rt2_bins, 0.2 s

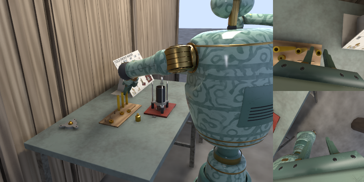R 421 -327 333, -1 0 -100, 17 -99 0, 48. L 640 323 94, 33 28 -90, 65 -76 0, 32. Base. Camera -775 661 654, 90 -26 -36, -29 -96 -4

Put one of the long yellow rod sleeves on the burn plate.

0 128 128 128 128 128 128 143 128 128 128 128 128 128 226 128 128 128
